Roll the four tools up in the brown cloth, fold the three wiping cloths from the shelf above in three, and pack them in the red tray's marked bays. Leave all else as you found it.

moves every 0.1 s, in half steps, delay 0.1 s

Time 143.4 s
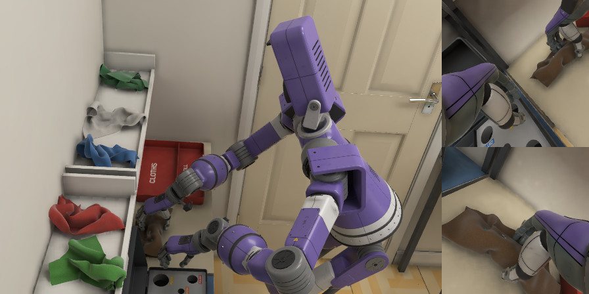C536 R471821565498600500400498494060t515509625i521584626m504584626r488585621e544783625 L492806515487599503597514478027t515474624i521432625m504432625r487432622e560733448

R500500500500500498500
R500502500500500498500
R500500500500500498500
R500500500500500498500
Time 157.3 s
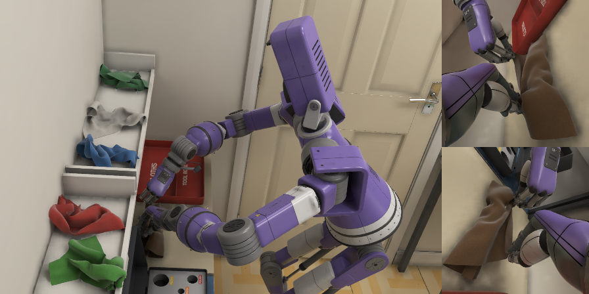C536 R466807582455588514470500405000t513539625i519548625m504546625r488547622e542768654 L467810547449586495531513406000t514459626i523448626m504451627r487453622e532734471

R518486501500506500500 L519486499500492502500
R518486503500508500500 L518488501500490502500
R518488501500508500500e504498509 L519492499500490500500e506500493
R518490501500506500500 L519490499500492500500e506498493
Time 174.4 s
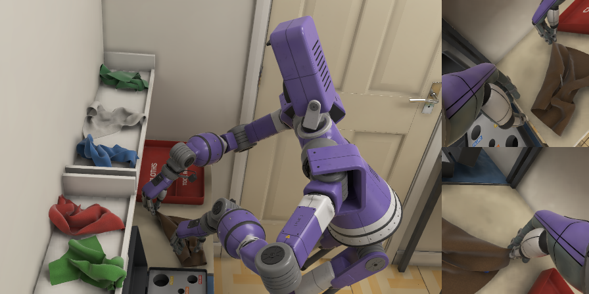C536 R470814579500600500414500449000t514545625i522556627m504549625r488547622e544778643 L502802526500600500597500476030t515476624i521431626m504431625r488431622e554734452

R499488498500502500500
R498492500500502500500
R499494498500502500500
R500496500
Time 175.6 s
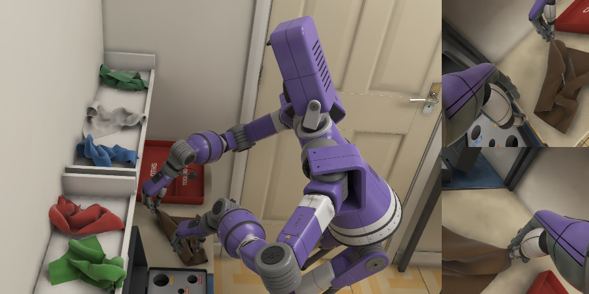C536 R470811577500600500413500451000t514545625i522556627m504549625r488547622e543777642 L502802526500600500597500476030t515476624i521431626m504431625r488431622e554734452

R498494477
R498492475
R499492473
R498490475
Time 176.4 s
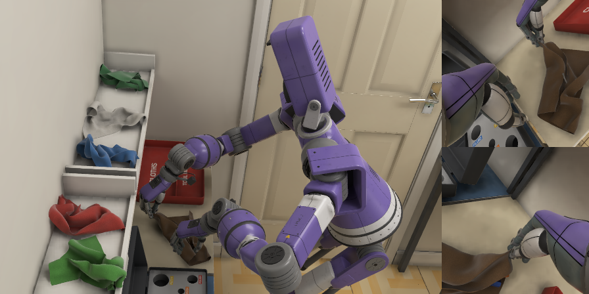C536 R470808567500600500413500451000t514545625i522556627m504549625r488547622e539776635 L502802526500600500597500476030t515476624i521431626m504431625r488431622e554734452

R500496485
R501496490498500500500
R499498496
hold
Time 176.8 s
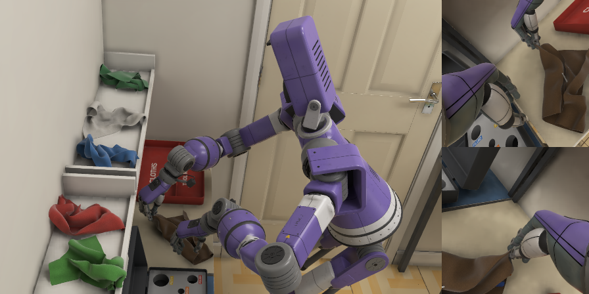C536 R469807564500600500413500451000t514545625i522556627m504549625r488547622e538776632 L502802526500600500597500476030t515476624i521431626m504431625r488431622e554734452

hold
hold
hold
hold
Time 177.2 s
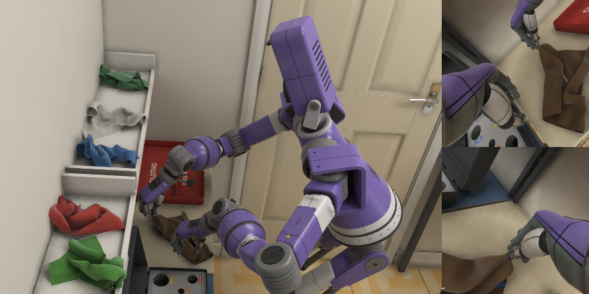C536 R469807564500600499413500451000t514545625i522556627m504549625r488547622e538776632 L502802526500600500597500476030t515476624i521431626m504431625r488431622e554734452

R501502496
R500504492500502500500
R499508487
R498510483500502500500
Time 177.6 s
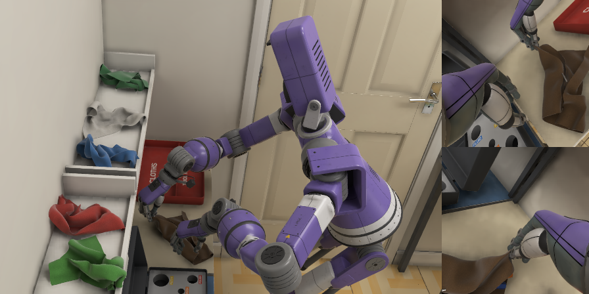C536 R469807563500600499412500452000t514545625i522556627m504549625r488547622e537776632 L502802526500600500597500476030t515476624i521431626m504431625r488431622e554734452

R499514481502504500500
R499514479
R499516481500504500500
R499518481
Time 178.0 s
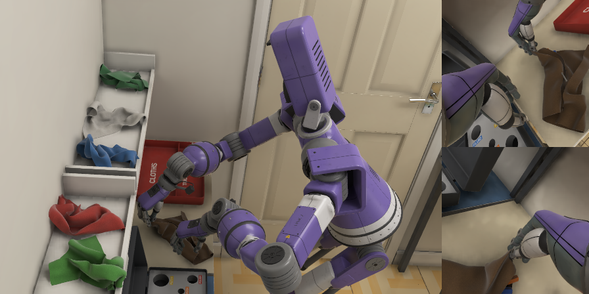C536 R469810559500600500412500453000t514545625i522556627m504549625r488547622e537777628 L502802526500600500597500476030t515476624i521431626m504431625r488431622e554734452

R498520483500504500500
R500522484
R500522485500504500500
R499522487
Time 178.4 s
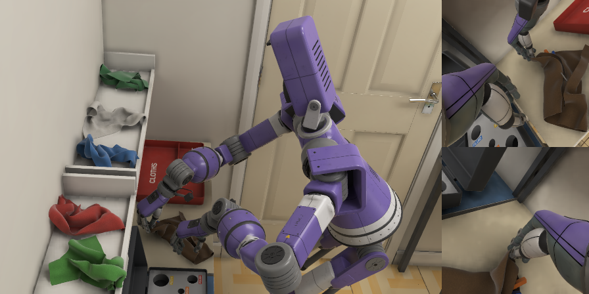C536 R469814556500600500411500455000t514545625i522556627m504549625r488547622e538778624 L502802526500600500597500476030t515476624i521431626m504431625r488431622e554734452

R499520489
R500518492500502502500
R501514494
R501510496500502500500
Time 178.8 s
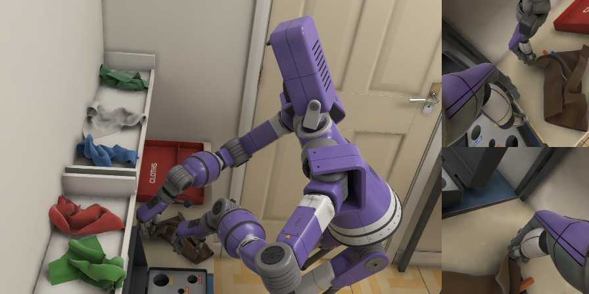C536 R469818554500600500410500457000t514545625i522556627m504549625r488547622e538779622 L502802526500600500597500476030t515476624i521431626m504431625r488431622e554734452

hold
hold
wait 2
R500500498
R510500494
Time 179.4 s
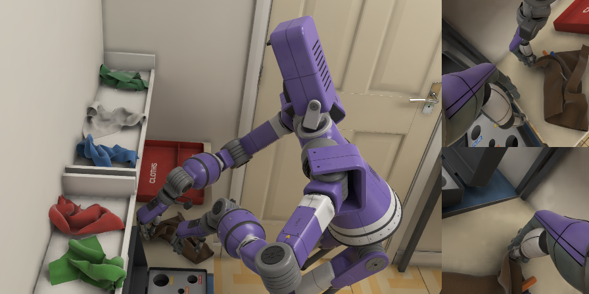C536 R469819553500600500409500458000t514545625i522556627m504549625r488547622e539779621 L502802526500600500597500476030t515476624i521431626m504431625r488431622e554734452

R521498491
R527498490
R527500492
R516502494
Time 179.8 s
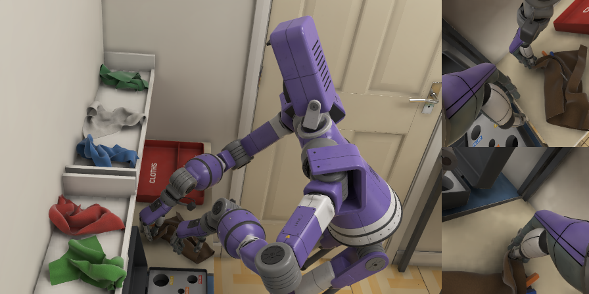C536 R472819552500600500409500458000t514545625i522556627m504549625r488547622e540780621 L502802526500600500597500476030t515476624i521431626m504431625r488431622e554734452

R505500497
hold
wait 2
Rt502517493i498486495m500498498r499501500
Rt501504498i498496498m500505500r499508501
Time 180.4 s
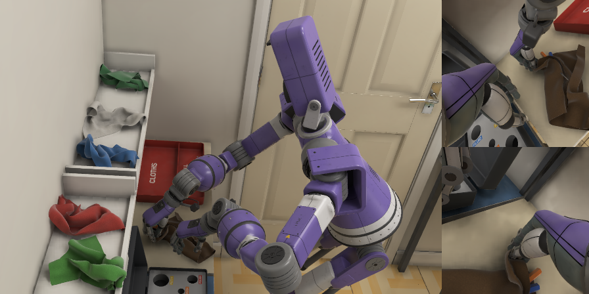C536 R474819551500600500409500458000t514545625i522556627m504549625r488547622e541781621 L502802526500600500597500476030t515476624i521431626m504431625r488431622e554734452

Rt501492499i499506499m500511501r500513501
Rt502488500i499510499m500516502r500515500
Rt502482499i499510498m500511500r501511500
Rt500487500i500507499r500507499
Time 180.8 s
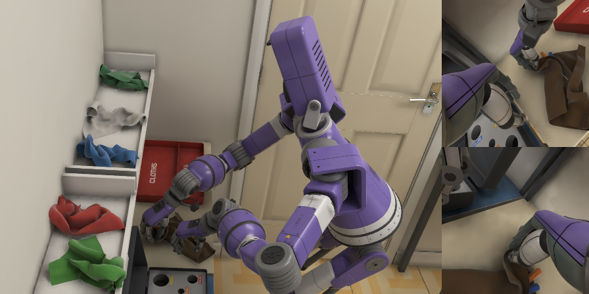C536 R474819551500600500409500458010t515537625i521562626m504562626r487561622e541781621 L502802526500600500597500476030t515476624i521431626m504431625r488431622e554734452

Rt499494500i500502500
hold
hold
Ri500499500
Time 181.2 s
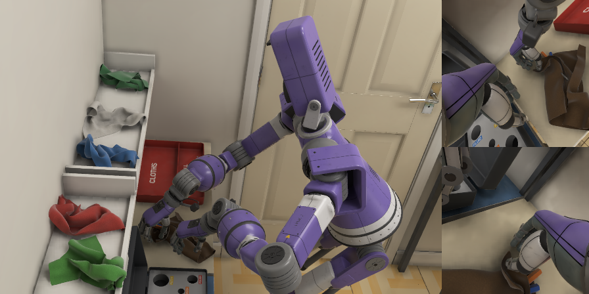C536 R474819551500600500409500458022t515528625i521566626m504565625r487566621e541781621 L502802526500600500597500476030t515476624i521431626m504431625r488431622e554734452

hold
R500496500
R500494500
R500492500
R500494500
R500496500
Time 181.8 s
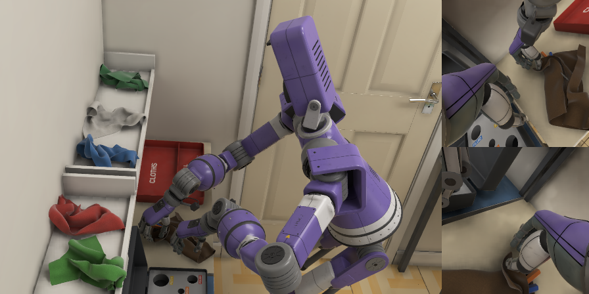C536 R474818551500600500409500458022t515528625i521565625m504565625r487566621e541781621 L502802526500600500597500476030t515476624i521431626m504431625r488431622e554734452

hold
hold
R500492502500496500500
R499482506500492500500
R498472510500488500500
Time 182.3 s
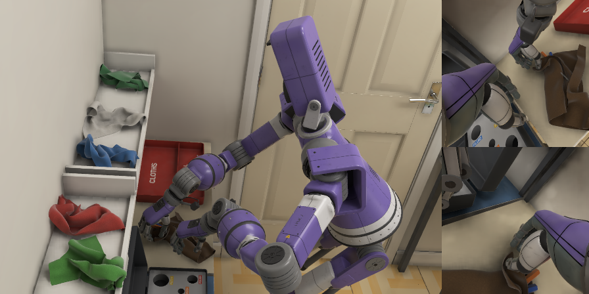C536 R474817551500600500410500457022t515528625i521565625m504565625r487566621e541781621 L502802526500600500597500476030t515476624i521431626m504431625r488431622e554734452

R498472514500486500500e486484523
R496478516500480500500
R495488519500476500500
R495496521500474500500
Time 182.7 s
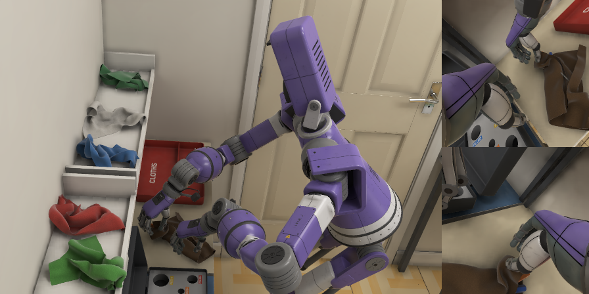C536 R473812554500600500415500448022t515528625i521565625m504565625r487566621e538778626 L502802526500600500597500476030t515476624i521431626m504431625r488431622e554734452

R495500521500476500500
R495502521498474500500
R495502521499474498500
R495500521500474500500
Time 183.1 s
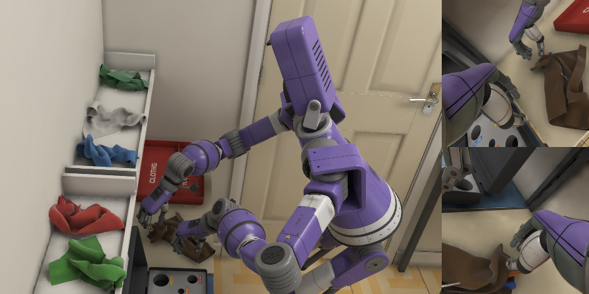C536 R472811558499600500426500433022t515528625i521565625m504565625r487566621e537776631 L502802526500600500597500476030t515476624i521431626m504431625r488431622e554734452

R493500519500474500500
R495502521500474500500
R495502521500474500500
R495500521500474500500
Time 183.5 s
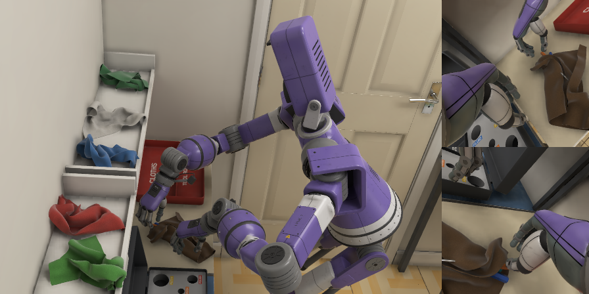C536 R471811562500600500440500420022t515528625i521565625m504565625r487566621e536773635 L502802526500600500597500476030t515476624i521431626m504431625r488431622e554734452

R495500519500476500500
R495500519500478500500
R496502516500480500500
R497500512500486500500
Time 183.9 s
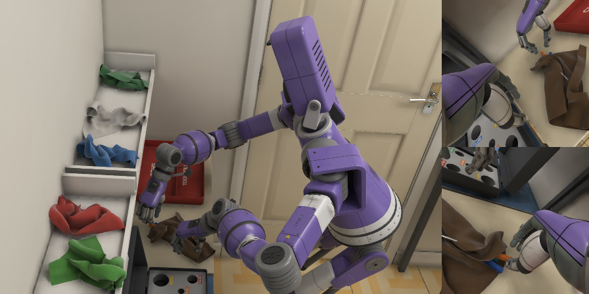C536 R470812566499600500454500411022t515528625i521565625m504565625r487566621e535770637 L502802526500600500597500476030t515476624i521431626m504431625r488431622e554734452

R498500508500490498500
R499500504
hold
R500502500500500500500
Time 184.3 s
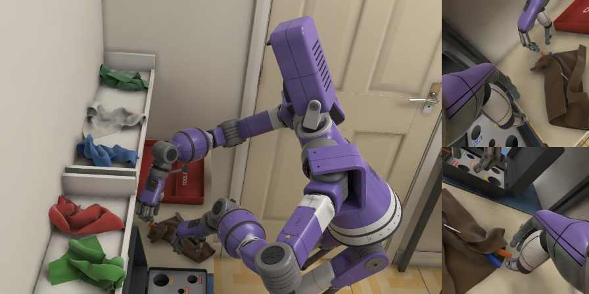C536 R470812568500600500462500408022t515528625i521565625m504565625r487566621e534769638 L502802526500600500597500476030t515476624i521431626m504431625r488431622e554734452

hold
Lt500498500i500503500m500502500r500503500
L501504502500502500500i500502500m501500500
R500502498500498500500 L502508507500506500500t500492499i500505499m500502500
R501504496500496500500 L505512512500510500500t499500500i500501500m500500501e493498504
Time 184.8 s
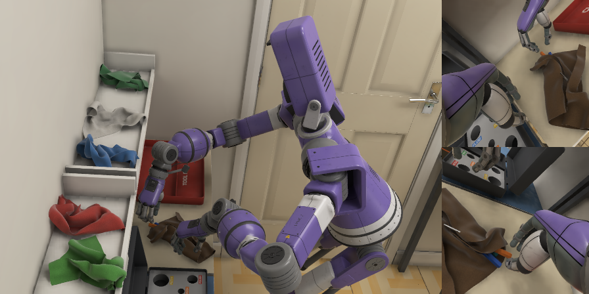C536 R470812568500600500462500408022t515528625i521565625m504565625r487566621e534769638 L502802526500600500597500475027t515474624i521433626m504431625r488433622e554734452

R499504496500494500500 L506514516500514500500t500495499i500504499m500502500
R499504496500494500500 L507514520500516500500t500501500i500499500
R499506498500494500500 L509518521500518500500t500497500i500502500
R499506498500494500500 L509518521500518500500t501493498i500504499m500502499
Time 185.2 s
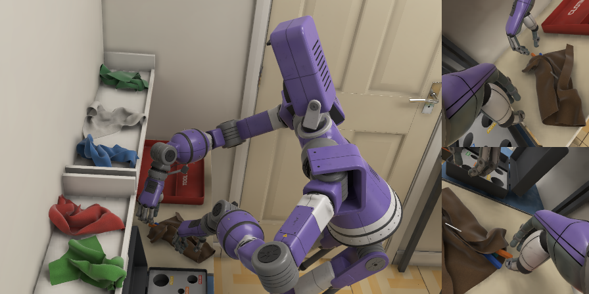C536 R470813567500600500466500406022t515528625i521565625m504565625r487566621e533769636 L503805530500600500594500466021t515471624i521436625m504433625r488434622e552735453

R499506496 L509518521500518500500t501489497i500506498m500503499
R499508496500496500500 L509518523500518500500t500503501i500497501m500501501
R499512496500494500500 L509520523500518500500
R499512498 L509520521500518498500m500499501
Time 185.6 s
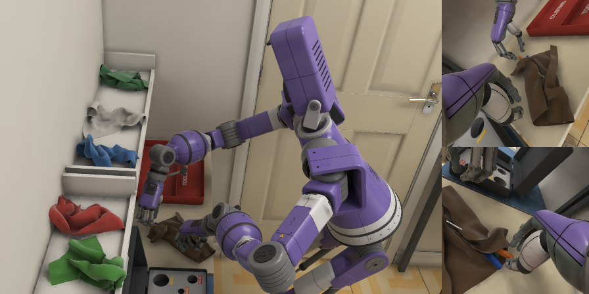C536 R470814567500600500469500405022t515528625i521565625m504565625r487566621e533769635 L505809534500600500589500454014t516466623i521438625m504435625r488434622e550736455

R500514498500496500500 L508524518500518498500i500498500
R500516500 L509530515500518500500
R500516500 L507536512500516500500
R500516500 L506536508500512500500
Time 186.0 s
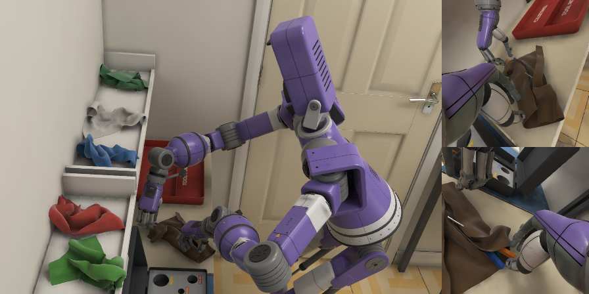C536 R469817566500600500471500404022t515528625i521565625m504565625r487566621e533770634 L507814538500600499582499443022t515471624i521434625m504434626r488434622e548738456

R500514500 L503532505500508500500
R500510500 L503526503502506500500
R500506500 L504518501
L502514499500502500500
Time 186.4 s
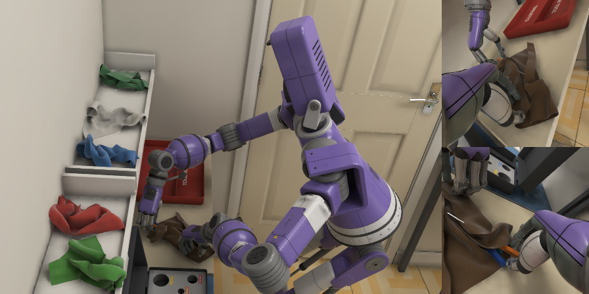C536 R469820566500600500471500404022t514528625i521565625m504565625r487566621e533770633 L507820539500600500578500438021t515472624i521434625m504436624r488434622e548741458

Lm500497502
Rt501501500 L503510497
Lm499495503e495496503
hold
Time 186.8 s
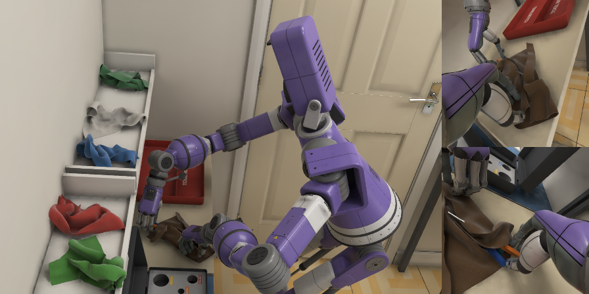C536 R469820566500600500471500404022t515528625i521565625m504565625r487566621e533770633 L507820539499600500578501437021t515472624i521434625m504437623r488434622e548742458

Lm499494504
Lm500494504
hold
Rt501499500 L503508497m500493504
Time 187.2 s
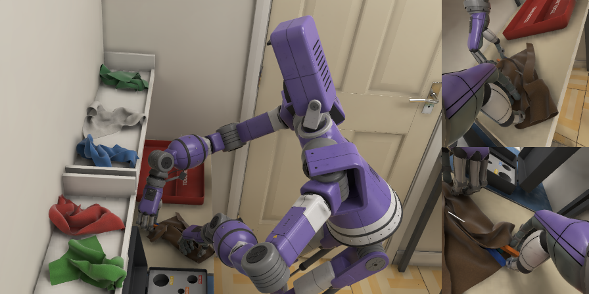C536 R470820566500600500471500404021t515529625i521565625m504565625r487566621e533770633 L507820539499600500578501437021t515472624i521434625m504437624r488434622e547741458

L503506497m500492505
L502504499
L500504498m500492504
hold
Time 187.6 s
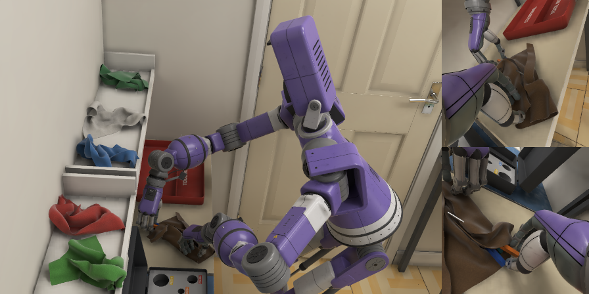C536 R470820566500600500471500404022t515528625i521565625m504565625r487566621e533770633 L508819539499600500578501437022t515472624i521434625m504435625r488434622e548741458

L500506498
L500504498m500492503
R500502500t499500500
L500504498
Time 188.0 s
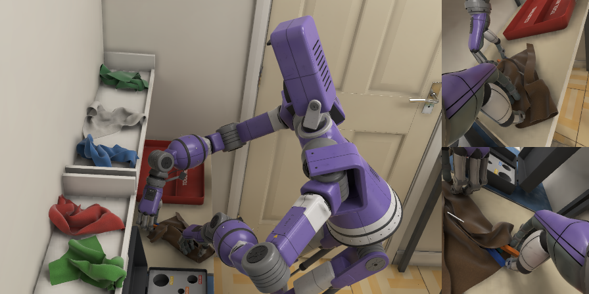C536 R469820566500600500471500404022t515528625i521565625m504565625r487566621e533770633 L507819539499600500578501437023t515472624i521434625m504434626r488434622e548741458

hold
Lm500494502
hold
Rt501504500i500496500m500498501r500497500 Lm499495501
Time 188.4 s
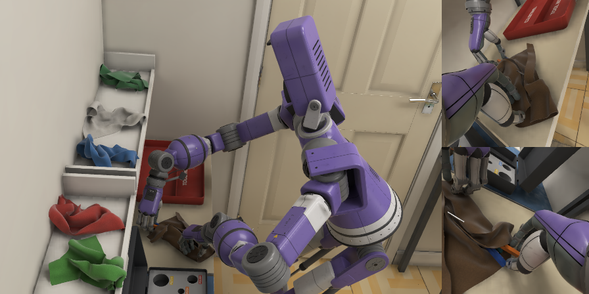C536 R470820566500600500471500404022t514528624i521565625m504565625r487566621e533771633 L508819539499600500578501437023t515472624i521434625m504433626r488434622e548740458

Rt501505500i500495500m500496501r500496500
Rt500505500i500494500m500495500r500496500
Rt500505500i500494500m500494500r500496500 Lm500496501
Rt500505500i500494500m500494500r500496500
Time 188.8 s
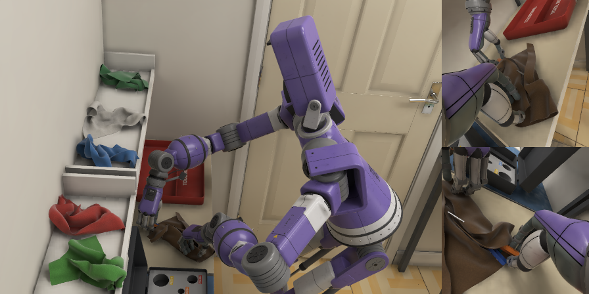C536 R470820566500600500471500404013t515533625i521560626m504561625r487562621e533771633 L508819539499600500578501437023t515472624i521434625m504432626r488434622e548740458

Rt500503500i500498500m500495500r500496500 Lm500497501
Ri500497499m500498499r500494500
Rt501510497i500493498m500496498r500491500 Lm500498501
Rt502516495i499490497m500495498
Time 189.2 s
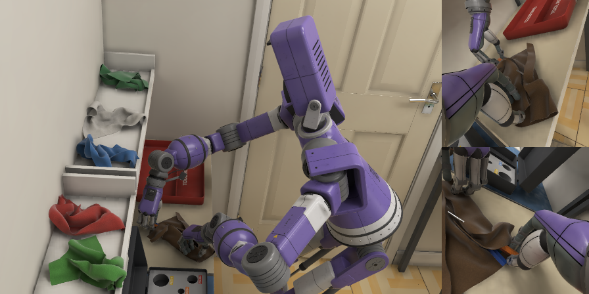C536 R470820566500600500471500404010t515533625i521558626m504557626r487556621e533771633 L508819539499600500578500437023t515472624i521434625m504432625r488434622e548740458

Rt502518494i499489497m500495498
Lm500498501
Ri499489496 Lm500499501
Rm501494498
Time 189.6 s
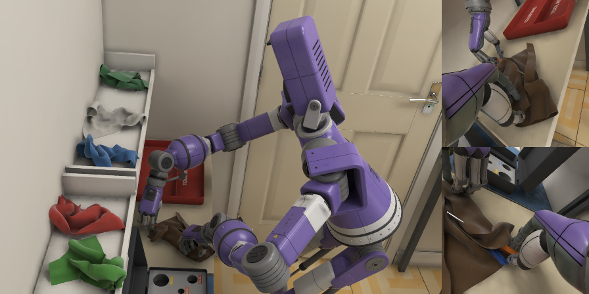C536 R470820566500600500471500404007t515535625i521557626m503557626r487550621e533771633 L507819539499600500578500437023t515472624i521434625m504433625r488434622e548740458

hold
Lm500499501
hold
Lm500499501
hold
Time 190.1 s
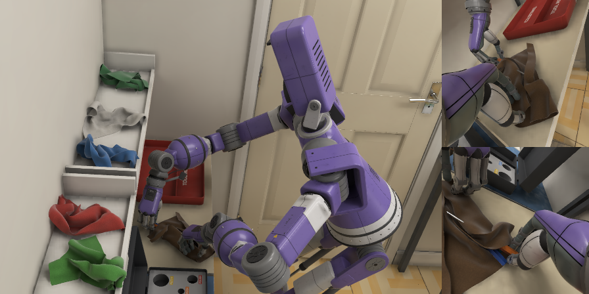C536 R470820566500600500471500404007t515534625i521557626m504557626r487550621e533771633 L507819539499600500578501437023t515472624i521434625m504433625r488434622e548741458

hold
R496500499 Lm500500501
R491500502
R487500503
R484500504
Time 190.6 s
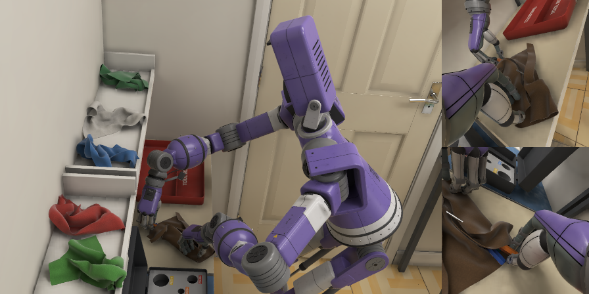C536 R468820566500600500471500404007t515534625i521557626m504557626r487550621e533770633 L507819539499600500578501437022t515472624i521434625m504434626r488434622e548740458

R483500504
R480498505
R480498507 Lm500499500
R478498507
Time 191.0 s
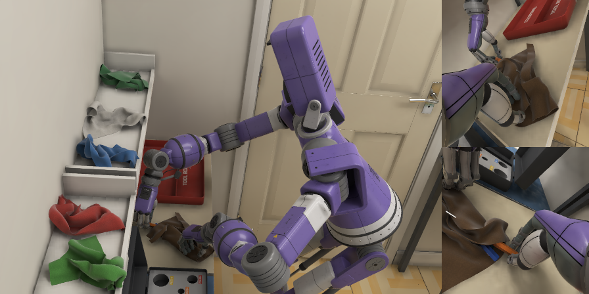C536 R465820567500600500471500404007t515534625i521557626m504557626r487550621e531769631 L507819539499600500578501437022t515472624i521434625m504434626r488434622e548740458

R480500505
R478500505
R478500505
R480498505
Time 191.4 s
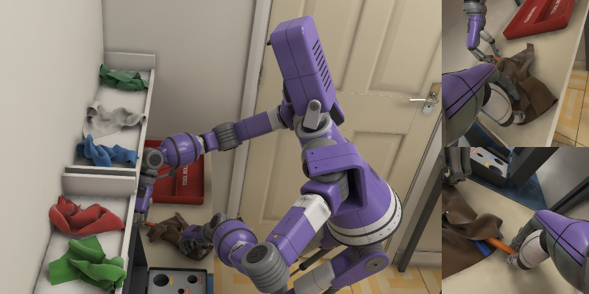C536 R460820569500600500471500404007t515534625i521557626m504557626r487550621e529767628 L507819539499600500578500437023t515472624i521434625m504434625r488434622e548741458

R482498506
R484500506
R487500503
R491500502
